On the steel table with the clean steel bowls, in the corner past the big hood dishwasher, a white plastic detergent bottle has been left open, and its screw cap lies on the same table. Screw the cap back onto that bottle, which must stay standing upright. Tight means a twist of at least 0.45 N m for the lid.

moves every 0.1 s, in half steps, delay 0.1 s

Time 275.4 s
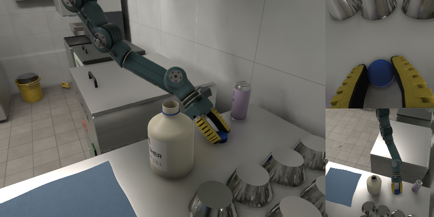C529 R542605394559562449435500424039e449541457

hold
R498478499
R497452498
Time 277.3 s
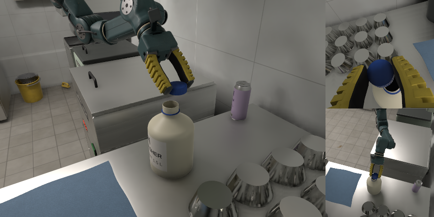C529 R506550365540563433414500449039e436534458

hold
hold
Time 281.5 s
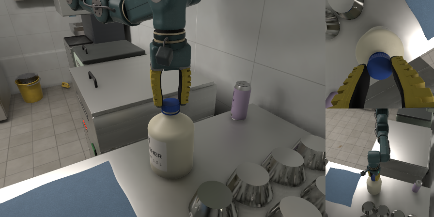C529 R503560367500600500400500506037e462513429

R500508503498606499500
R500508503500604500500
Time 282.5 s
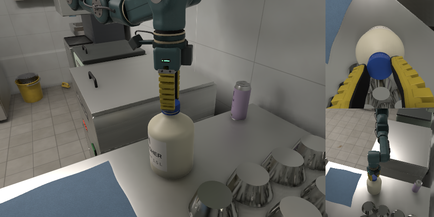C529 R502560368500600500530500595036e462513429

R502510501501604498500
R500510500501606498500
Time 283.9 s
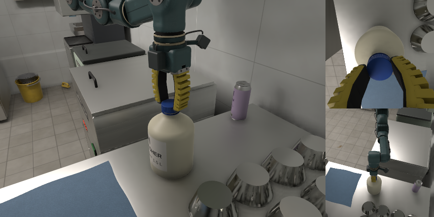C529 R503561368500600499565500424040e462514430

R491534509503542502490
R490534510503544502490
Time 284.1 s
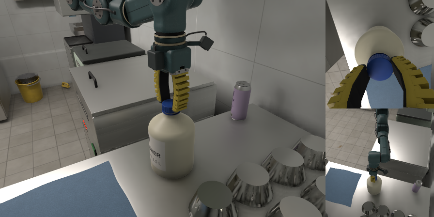C529 R503561368500600499551499414041e462514430

R490532510503544502500
R490530510503544502500
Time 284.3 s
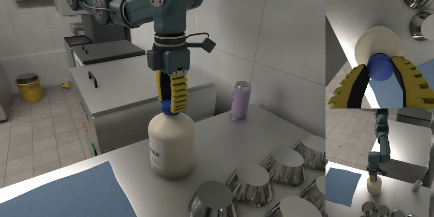C529 R503562368500600499537499407040e461514430

R493528510503540502500
R493528510503528502500
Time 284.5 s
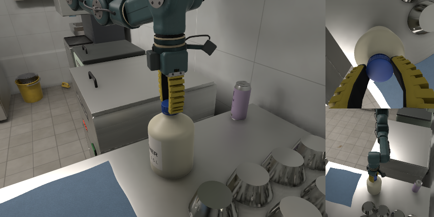C529 R503562368500600499523499403040e461514430

hold
hold
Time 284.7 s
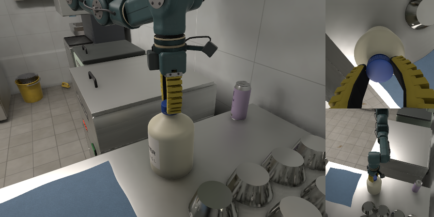C529 R503562368500600499517499401040e462514430

R493528510503518502500
R493530510503534502500
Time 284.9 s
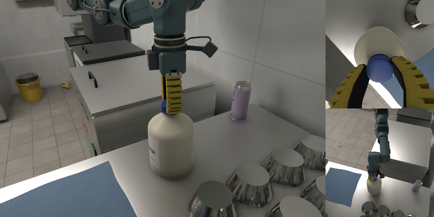C529 R503562368500600499515499401039e462514430

R491530509503542502500
R491532509502544501500
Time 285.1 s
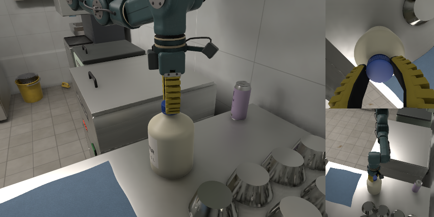C529 R503562368500600499506499400040e462514430

R491532509502544501500
R491530509503544502500
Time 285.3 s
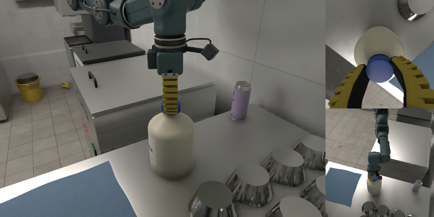C529 R503562368500600499487499401040e461515430

R491530509504544501500
R490530510503542502500
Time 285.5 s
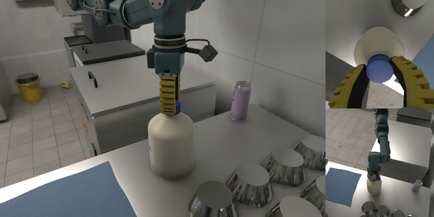C529 R503563368500600499477499403040e461515430

R490530510503528502500
hold
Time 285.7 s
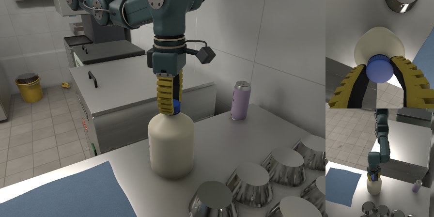C529 R503563367500600499461499408040e461515430

hold
R497514505
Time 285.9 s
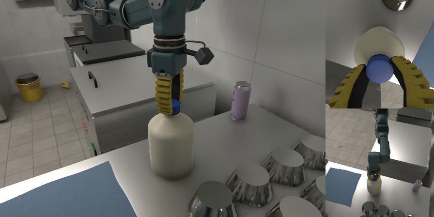C529 R503563367500600499459499409039e461515430

R499502502502504501514
R500500500
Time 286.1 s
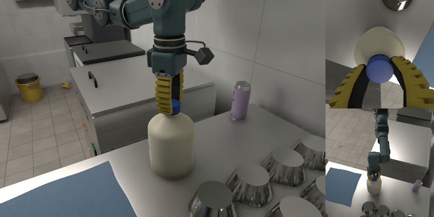C529 R503563367500600499459499409039e462514430

hold
hold
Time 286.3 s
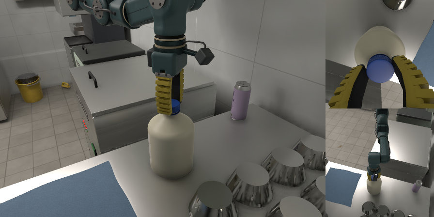C529 R503563368499600500458499409050e462514430

R500498500498498499500
R500488500498484499500
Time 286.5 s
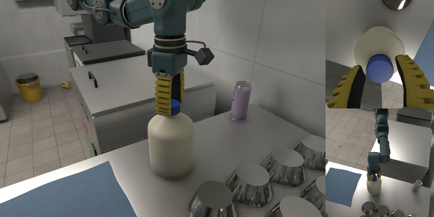C529 R503562367500600500458500409055e462514430

R500478500500468500500
R500480500500462500500
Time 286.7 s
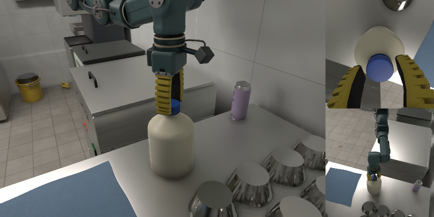C529 R503561368500600499465499406055e462514430

R499488502500458500481
R499496502502442501500
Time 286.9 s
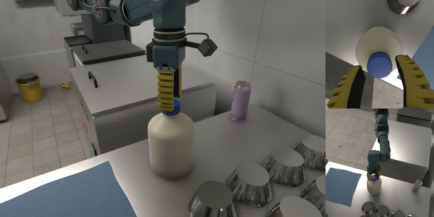C529 R503559368500600499479499402055e462513430

R500500500502432501500
R500502500500454500500
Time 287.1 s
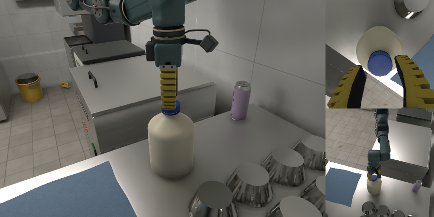C529 R502558368500600499496499400048e462513430

R500500500500482500500
hold
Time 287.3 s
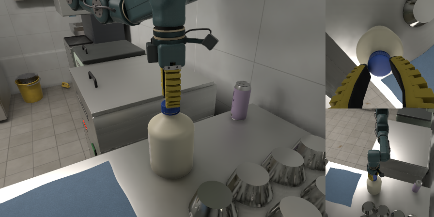C529 R502559368500600500515500401037e462513430

R500500500500500500482
hold
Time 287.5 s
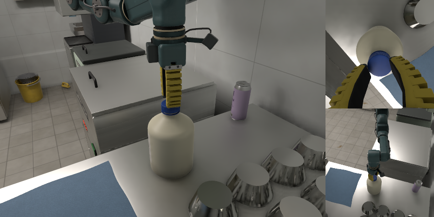C529 R503558368500600500517500401037e462513429

hold
hold
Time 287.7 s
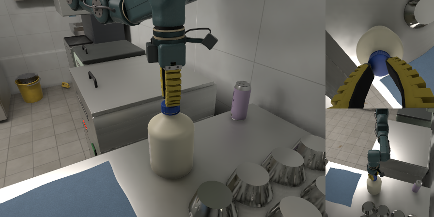C529 R502558368500600500517500401020e462513430

hold
R500506500
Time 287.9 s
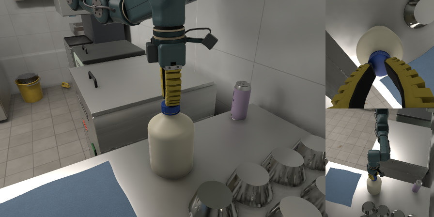C529 R502558368500600500517500401020e462513430

R499512502
R497518505502500501500
